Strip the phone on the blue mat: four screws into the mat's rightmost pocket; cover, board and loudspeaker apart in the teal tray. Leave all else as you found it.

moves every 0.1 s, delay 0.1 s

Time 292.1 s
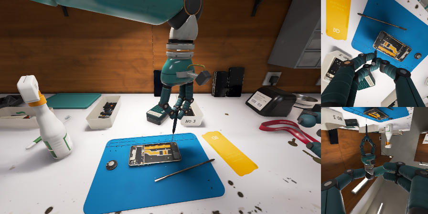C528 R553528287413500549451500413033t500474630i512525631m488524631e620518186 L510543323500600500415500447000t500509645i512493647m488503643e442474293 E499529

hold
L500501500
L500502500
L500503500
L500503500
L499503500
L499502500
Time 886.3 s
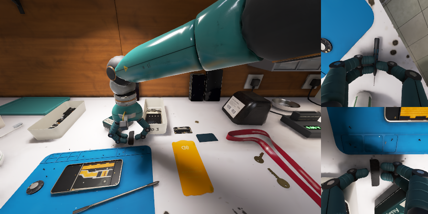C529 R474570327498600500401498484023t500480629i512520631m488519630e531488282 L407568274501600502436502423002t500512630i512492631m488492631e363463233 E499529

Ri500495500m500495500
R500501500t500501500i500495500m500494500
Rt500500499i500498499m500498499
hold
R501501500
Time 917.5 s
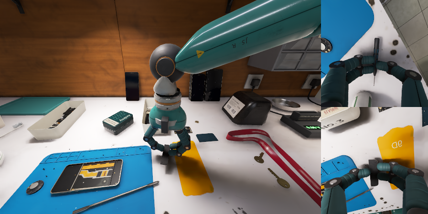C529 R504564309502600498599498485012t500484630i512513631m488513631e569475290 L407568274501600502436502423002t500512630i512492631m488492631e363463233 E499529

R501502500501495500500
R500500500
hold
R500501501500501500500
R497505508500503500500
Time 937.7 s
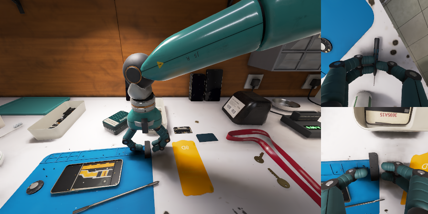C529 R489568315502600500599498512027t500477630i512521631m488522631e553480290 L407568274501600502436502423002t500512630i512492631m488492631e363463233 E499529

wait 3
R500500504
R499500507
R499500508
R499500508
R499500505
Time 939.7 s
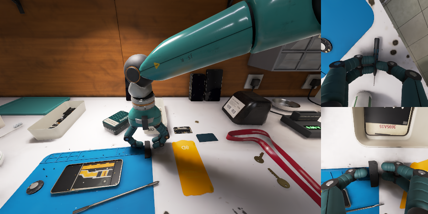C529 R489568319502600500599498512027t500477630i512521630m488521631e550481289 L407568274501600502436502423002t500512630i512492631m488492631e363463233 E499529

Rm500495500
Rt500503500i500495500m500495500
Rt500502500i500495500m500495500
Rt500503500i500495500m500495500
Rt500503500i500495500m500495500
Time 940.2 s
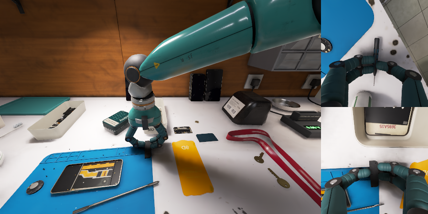C529 R489568319502600500599498512013t500484630i512514631m488514631e550481289 L407568274501600502436502423002t500512630i512492631m488492631e363463233 E499529

Rt500500499i500499500m500499500
Rt500502497i500498498m500498498
hold
Rt500504498i500497499m500497499
Rm500497499
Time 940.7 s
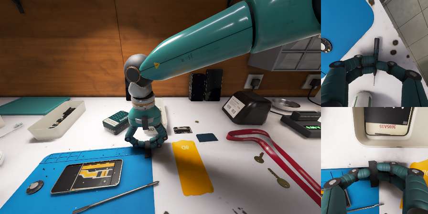C529 R489568319502600500599498512012t500483629i512513630m488513631e551481289 L407568274501600502436502423002t500512630i512492631m488492631e363463233 E499529

hold
hold
R501498500
R502495500
R504493501
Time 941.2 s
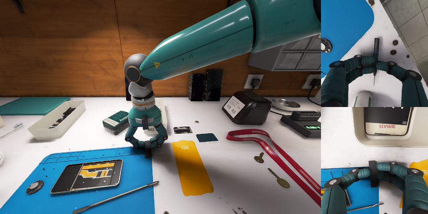C529 R489568319503600500599498512012t500483630i512513631m488513631e551481289 L407568274501600502436502423002t500512630i512492631m488492631e363463233 E499529

R508493502
R514496504
R518499508
R520501510
R519501509
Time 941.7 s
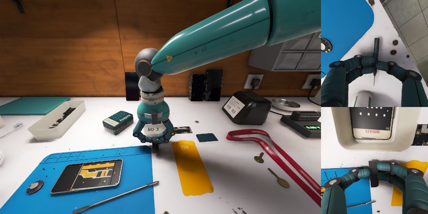C529 R496566321502600500599498512012t500483630i512513631m488513631e556479290 L407568274501600502436502423002t500512630i512492631m488492631e363463233 E499529

R512501505
R504500502
hold
hold
hold
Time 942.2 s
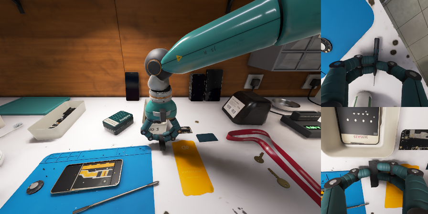C529 R500566323502600500599498512012t500483630i512513631m488513631e560479290 L407568274501600502436502423002t500512630i512492631m488492631e363463233 E499529

R500505500
R500510500
R500508500
hold
hold
hold
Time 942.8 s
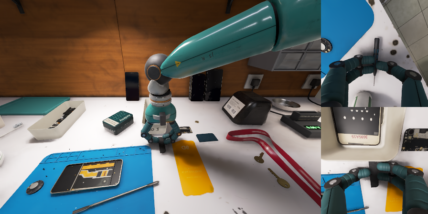C529 R500568323502600500599498512012t500483630i512513631m488513631e559480290 L407568274501600502436502423002t500512630i512492631m488492631e363463233 E499529

R500501500
R500502500
R500503500
R500503500t500503499i500496498
R500503500
R500500500
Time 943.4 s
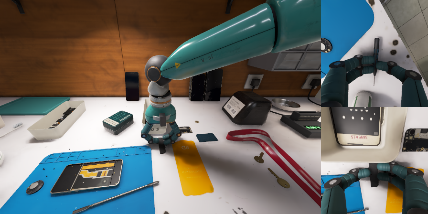C529 R500569323502600500599498512012t500483630i512513631m488513631e559481290 L407568274501600502436502423002t500512630i512492631m488492631e363463233 E499529

hold
hold
hold
hold
R500500500
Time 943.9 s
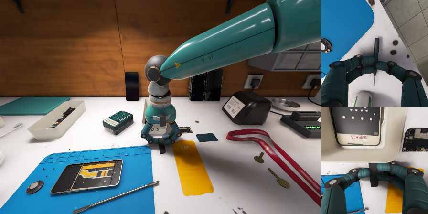C529 R500569323502600500599498512012t500483630i512512631m488513631e559481290 L407568274501600502436502423002t500512630i512492631m488492631e363463233 E499529

Rt500502499i500498499m500498499
Rt500501500i500499500m500499500
Rt500499500i500501500m500501500
Rt500497500i500503500m500503500
Rt500495500i500505500m500505500
Ri500507500m500507500
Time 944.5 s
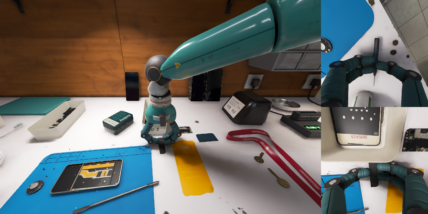C529 R500569323502600500599498512014t500482630i512513631m488513631e559481290 L407568274501600502436502423002t500512630i512492631m488492631e363463233 E499529

hold
Rt500500499
hold
hold
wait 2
R500498500
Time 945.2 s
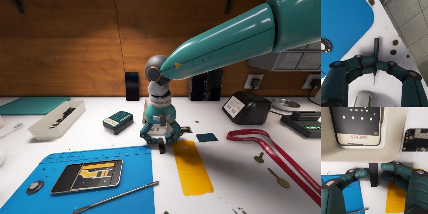C529 R500569323502600500599498512024t500479629i512520631m488520631e559481290 L407568274501600502436502423002t500512630i512492631m488492631e363463233 E499529

R500494500
R500487500
R500480500
R500476500
R500475500
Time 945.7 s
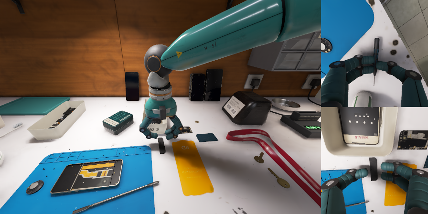C529 R500563323502600500599498512024t500479629i512520631m488520631e560478290 L407568274501600502436502423002t500512630i512492631m488492631e363463233 E499529

R500478500
R500488500
hold
hold
R516486498 L501497500
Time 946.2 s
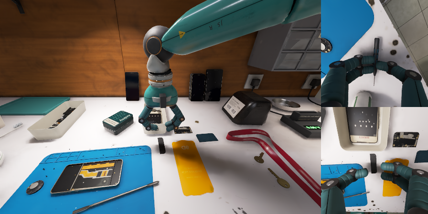C529 R500555323502600500599498512024t500479629i512520631m488520631e562473291 L407568274501600502436502423002t500512630i512492631m488492631e363463233 E499529

R533472495 L502494500
R542471491 L503492500
R545478486 L505492500
R546480485 L510489502
R545480486 L516486504
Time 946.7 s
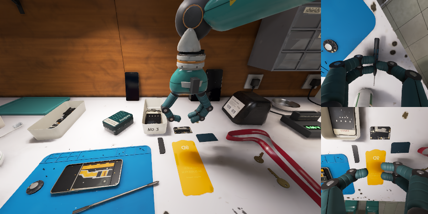C529 R519543319502600501599498512024t500479629i512520631m488520631e580464289 L408565274501600502436502423002t500512630i512492631m488492631e362462232 E499529

R545481485 L520485504
R546481485 L522486506
R546481485 L531491509500498500500
R546481485e538482472 L541497513500497500500
R546481485e535482469 L547501515500497500500
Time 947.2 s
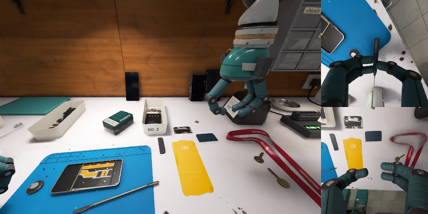C529 R544533311502600501599498512024t500479629i512520631m488520631e604455278 L422558277501600502437502422002t500512630i512492631m488492631e364464238 E499529

R545481486e534484466 L547501515500496500500
R545481486e531485464 L547500515500496500500
R546481485 L547501514500496500500
R546480485 L547500515500497500500
R546481485 L546501515500497500500
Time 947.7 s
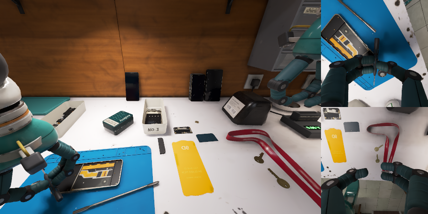C529 R569522303502600501599498512024t500479629i512520631m488520631e623446258 L448559285501600502443502418002t500512630i512492631m488492631e377478258 E499529

R545481485 L546501515501496500500
R542482487 L547500515501496500500
R526489492 L547500515500496499500
R509496497 L545501514500497499500
L538504512500497500500
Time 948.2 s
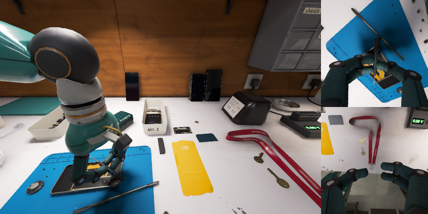C529 R588514297502600501599498512024t500479629i512520631m488520631e632442238 L473559293501600501449502414002t500512630i512492631m488492631e398487274 E499529

L531506510501497500500
L527506508501498500500
L525506507501498500500
L516504505
hold
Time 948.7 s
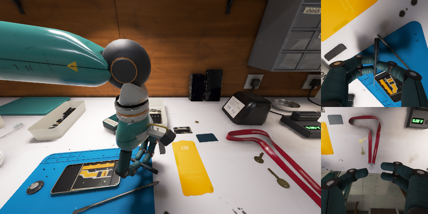C529 R588514297503600500599497512024t500479629i512520631m488520631e632442238 L489562298501600502453502412002t500512630i512492631m488492631e415491281 E499529

hold
hold
hold
L503508502
L506515504
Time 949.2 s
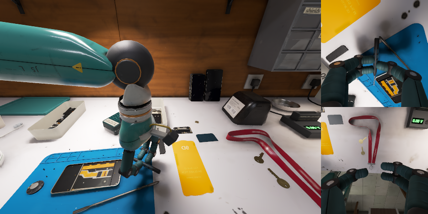C529 R588514297503600500599497512024t500479629i512520631m488520631e632442238 L490562298501600502453503412002t500512630i512492631m488492631e416492281 E499529

L505515503
L502510501
R500500500
L500501500
L500500500
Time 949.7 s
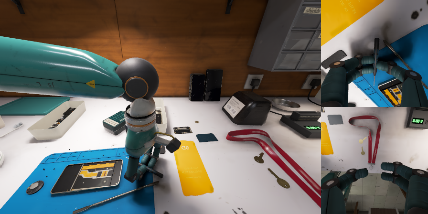C529 R588514297503600500599497512024t500479629i512520631m488520631e632442238 L491568299501600502453502412002t500512630i512492631m488492631e419494281 E499529

hold
hold
L500500500
L500501500
L500502500
L500502500
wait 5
L500501500
hold
hold
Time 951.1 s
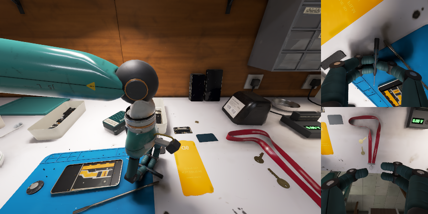C529 R588514297503600500599497512024t500479629i512520631m488520631e632442238 L491569299501600502453503412002t500511630i512492631m488492631e419495281 E499529

L500500500
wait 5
Lt500498499i500502499m500502499
Lt500499500i500501500m500501500
Lt500502500i500498500m500498500
Lt500503500i500497500m500497500
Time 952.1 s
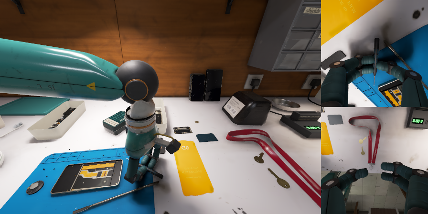C529 R588514297503600500599497512024t500479629i512520631m488520631e632442238 L491569299501600502453502412002t500512630i512492631m488492631e419495281 E499529

Lt500504500i500495500m500495500
Lt500507500i500492500m500491500
Lt500505500i500493500
hold
hold
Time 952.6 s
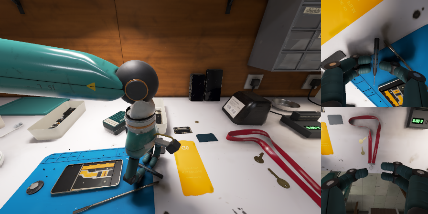C529 R588514297503600500599497512024t500479629i512520631m488520631e632442238 L491569299501600502453502412017t500518630i512485631m488484631e419495281 E499529

hold
Lt500499500
hold
L500498500
L500496500
L500494500
L500493500
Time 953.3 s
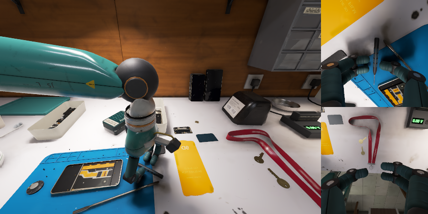C529 R588514297503600500599497512024t500479629i512520631m488520631e632442238 L491568299501600502453502412019t500518630i512483631m488482631e419494281 E499529

L500484500
L500468500
L500468500499500500500
L500483500
hold
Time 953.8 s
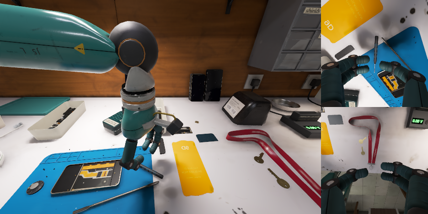C529 R588514297503600500599497512024t500479629i512520631m488520631e632442238 L491556299501600502453502412019t500518630i512483631m488482631e417489283 E499529

hold
hold
E508499
E531495
E564489
E597482
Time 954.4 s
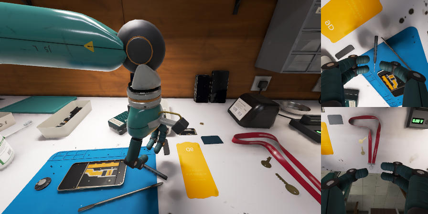C529 R596518294503600500600497509024t500479629i512520631m488520631e638445234 L499560300501600502450502414019t500518630i512483631m488482631e424492287 E503528

E619478
E626477
E615479
E589484
E553490
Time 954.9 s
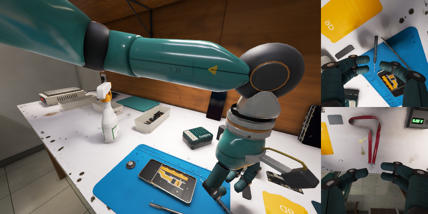C522 R614517231502600499588497452024t500479629i512520631m488520631e616445158 L537559289502600501410502456019t500518630i512483631m488482631e468491319 E538522

hold
hold
hold
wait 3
E500497
E500479
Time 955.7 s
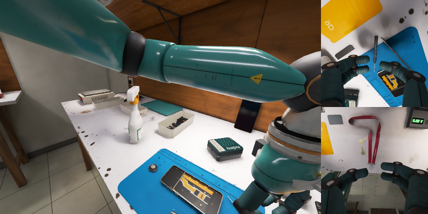C520 R611524208502600498578497437024t500479629i512520631m488520631e600452136 L545566280502600500404502473019t500518630i512483631m488482631e483498322 E546520

E500452
E500429
E500426
E500445
hold
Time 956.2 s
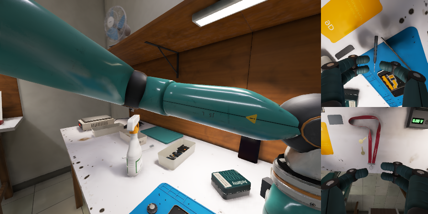C508 R611528210502600498577497437024t500479629i512520631m488520631e599455138 L546569282502600500404502473019t500518630i512483631m488482631e484501325 E546506

hold
hold
hold
hold
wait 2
E487505
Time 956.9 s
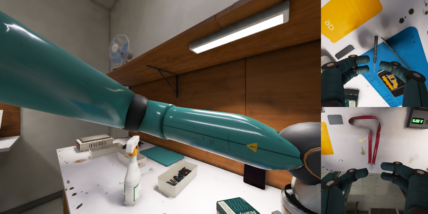C500 R611530209502600498578497437024t500479629i512520631m488520631e600457137 L545571281502600500404502473019t500518630i512483631m488482631e483504323 E546500

E460516
E425530
E396542
E380548
E382547
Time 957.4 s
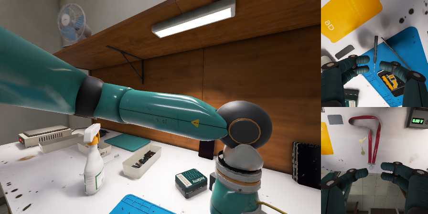C506 R613529240502600499591497458024t500479629i512520631m488520631e619457167 L531571293502600501413502450019t500518630i512483631m488482631e460503318 E527507

E402539
E436526
hold
hold
hold
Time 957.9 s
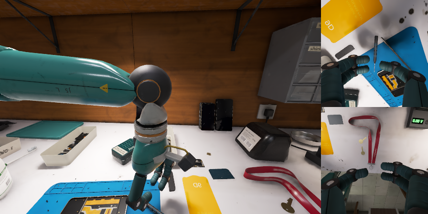C517 R592526289503600500600497505024t500479629i512520631m488520631e631453228 L495567299501600501446502416019t500518630i512483631m488482631e420499288 E503517

hold
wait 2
L506490507t500502500i500498500m500498500
L511480514t500511500i500489500m500490500
L514476516t500515500i500486500m500486500
L515478517500499500500i500488500
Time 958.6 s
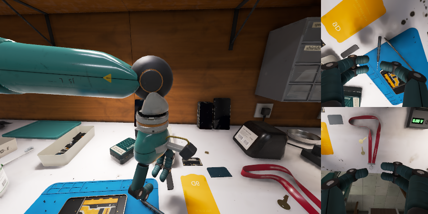C517 R591525290503600500600497506024t500479629i512520631m488520631e631453229 L496563302501600502448502415024t500521630i512480631m488480631e422497289 E503517

L521478525501492500500
L527479532501485500500
L530479535500482500500
L530479536500482500500
L530479536501482500500
